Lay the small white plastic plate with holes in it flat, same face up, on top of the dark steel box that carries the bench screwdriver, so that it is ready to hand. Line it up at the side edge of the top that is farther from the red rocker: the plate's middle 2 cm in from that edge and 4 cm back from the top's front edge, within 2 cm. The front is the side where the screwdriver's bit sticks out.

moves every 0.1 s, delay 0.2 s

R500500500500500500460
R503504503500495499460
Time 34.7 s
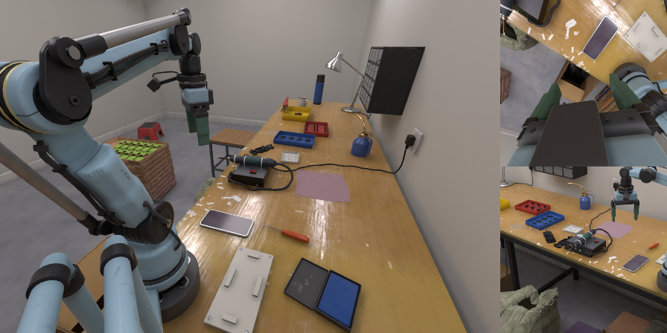C530 R465557387500600500546500411094

R507510507501488498460
R513519513503479497460
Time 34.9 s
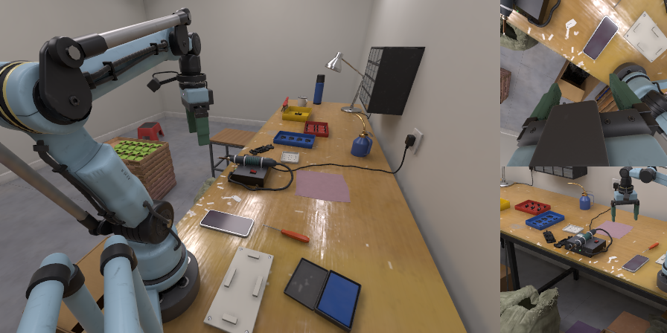C530 R465558388500600500548500412090

R519526517504471496462
R521531520505465495500
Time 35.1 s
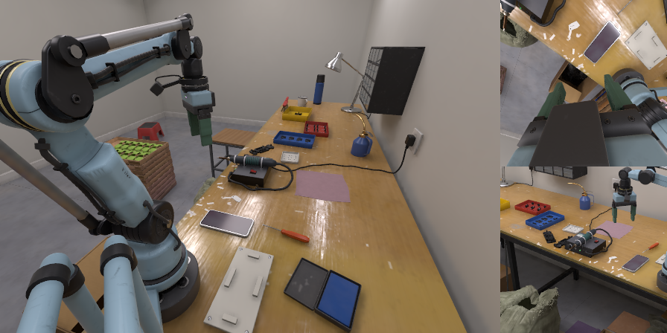C530 R467561390502600502559500420062

R520533520505463495500
R519534518506463496500
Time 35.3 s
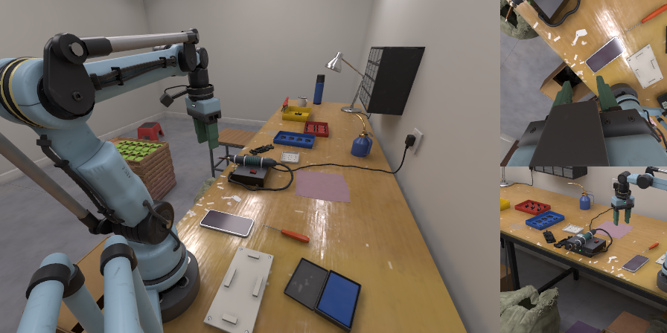C530 R472568394504600506577500437038

R518535517507463497500
R517536516507464498500
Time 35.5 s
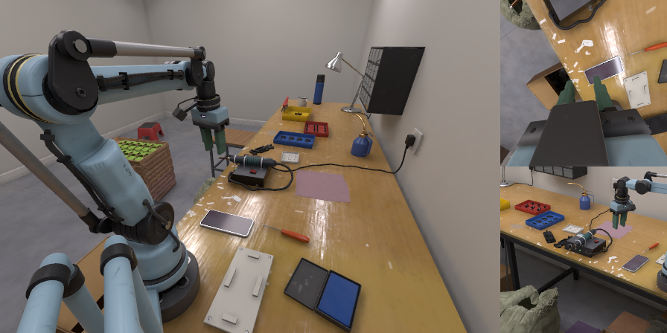C530 R476575398505599511591500459038

R515536514507464498500
R514538513507463499500
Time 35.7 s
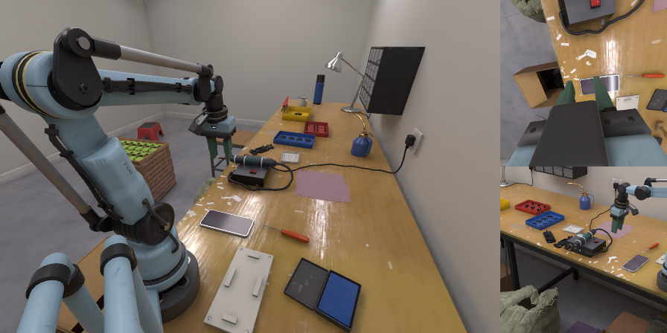C530 R479582402502598517599501484038

R512539511507463500500
R510540508507463502500
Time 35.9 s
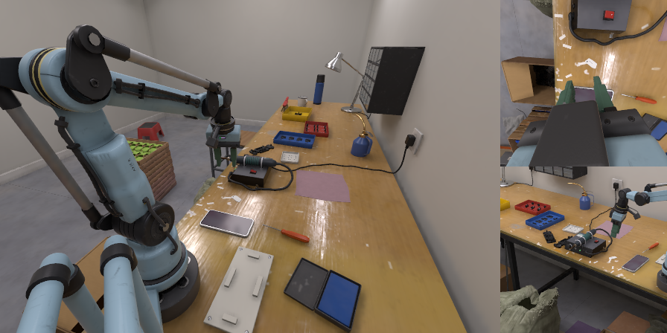C530 R482590404498597522600500510038

R507541506506463503500
R505538504505467502500
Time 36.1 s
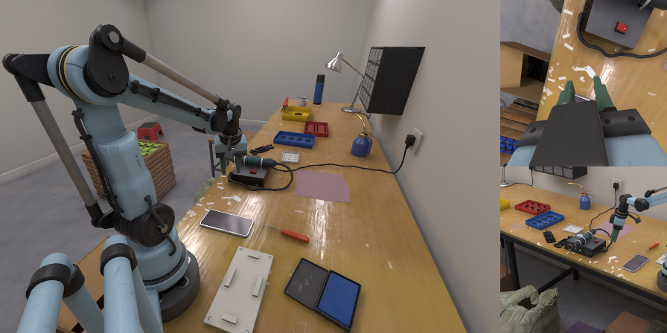C530 R484599406490596526593500535038

R503534502504475502500
R502527501503484501500
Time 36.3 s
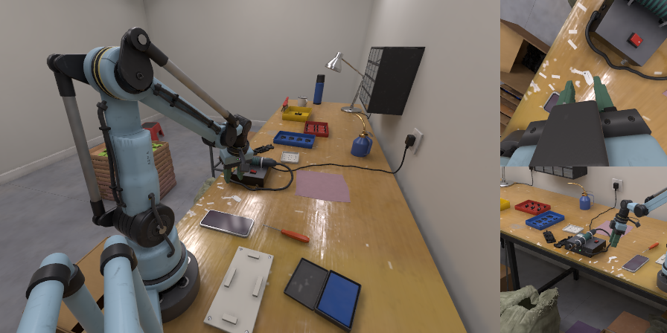C530 R485607407482595526582500557038

R501519500
R501512500
